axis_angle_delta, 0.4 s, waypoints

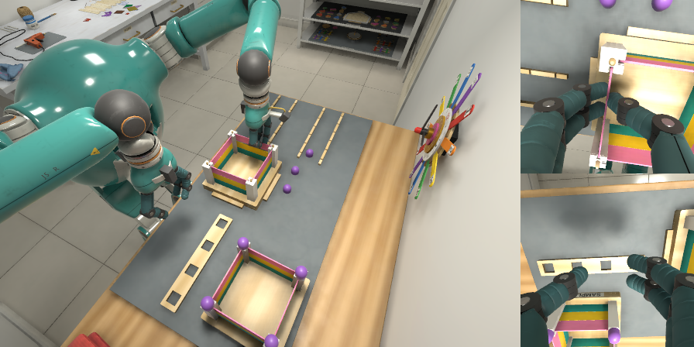R 447 -143 173, 0 0 -100, -8 100 0, 39, tips 0 -29 146, 12 28 147, -12 28 146. L 484 153 113, -1 6 -100, 15 -99 -6, 0, tips 0 7 145, 12 -6 146, -12 -8 146. Camera 774 -295 651, -34 51 -79, 85 52 -3

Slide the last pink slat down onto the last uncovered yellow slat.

right position: 0.0 0.0 0.0; gripper: 3.9; thumb: 0.0 0.0 0.0; index: 0.0 0.0 0.0; middle: 0.0 0.0 0.0
left position: 0.0 0.0 -0.4; rotation: -0.34 -0.80 0.50 0.1; thumb: 0.0 -1.5 -0.8; index: 0.0 1.1 -0.5; middle: 0.0 1.2 -0.6
